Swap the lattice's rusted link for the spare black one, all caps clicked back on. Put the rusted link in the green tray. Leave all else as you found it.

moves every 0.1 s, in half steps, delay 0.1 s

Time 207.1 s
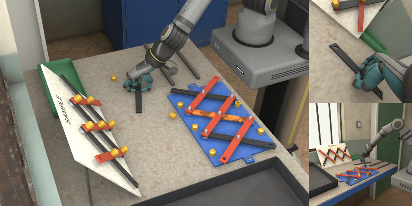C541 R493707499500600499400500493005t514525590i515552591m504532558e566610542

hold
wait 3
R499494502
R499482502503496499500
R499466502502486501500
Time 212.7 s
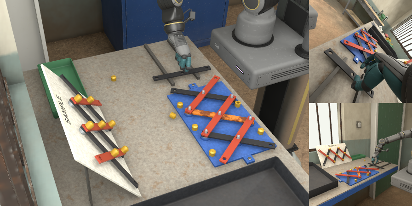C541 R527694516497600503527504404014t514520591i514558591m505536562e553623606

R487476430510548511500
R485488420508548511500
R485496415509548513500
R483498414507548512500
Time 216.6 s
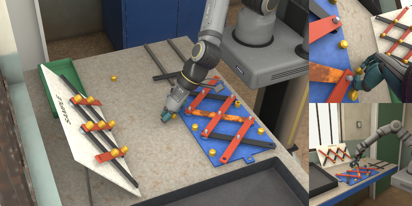C541 R518705471489595531431515429010t514523590i514555592m505537562e560615541

Ri500495500
Rt500502500i500495500
Rt500500501i500499500
Rt500501499i500497498
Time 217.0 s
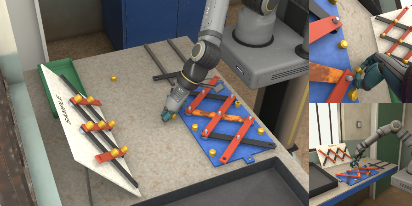C541 R518705471489595531431515429006t514525591i515552592m505537562e560615541

Rt500505497i501494496m500500497
R499498502t501508495i502491495
R499486502t501508496
R499472502497502496500t501509497i502490496m500500497
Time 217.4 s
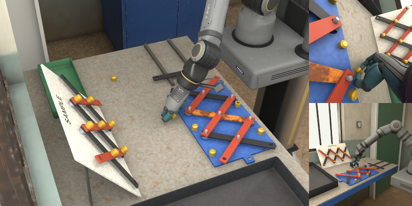C541 R518705471489595531431515429005t515526589i515551591m505537560e560615541

R495464502486506491500
R489464504474512485500m500500497
R484470506463516480500t501509496i501490494m500500497
R480476506458518477500
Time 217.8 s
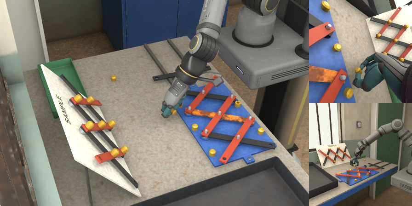C541 R517700471496598522429512431004t515526590i515550592m505537556e560612545

R475482506456518477500
R471486504456520477500m500500498
R469492505456520477500
R469496505456520477500
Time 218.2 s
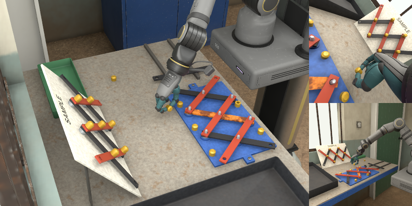C541 R514698471509600499423506436004t515526590i515550592m505537554e558611551

R469498505456518477500
R467500504456518477500m500501499
R467502504454518476500
R467502504454518476500
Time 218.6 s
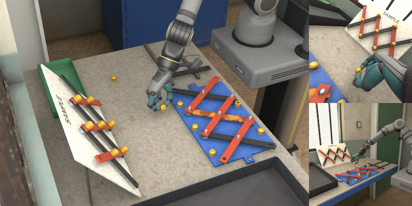C541 R510698470520595475418502443005t515526590i515550592m505538553e553612557

R469504505454518476500
R471508506456520477500
R473512505455520478500
R477518507455520478500
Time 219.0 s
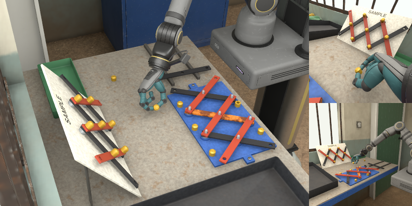C541 R506699470527583451413500451005t515526590i515550592m505538553e546617565

R480524506455518478500
R486528506458518477500e453560542
R491530505465514481500e462554528
R496530503476510486500e473542514
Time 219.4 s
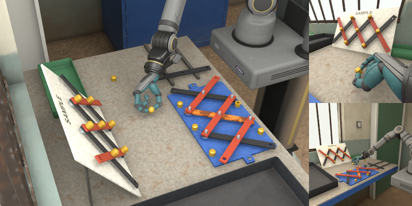C541 R503702470530567432408500460005t515526590i515550592m505538553e539626571

R499524502486506493500e484526506
hold
hold
hold
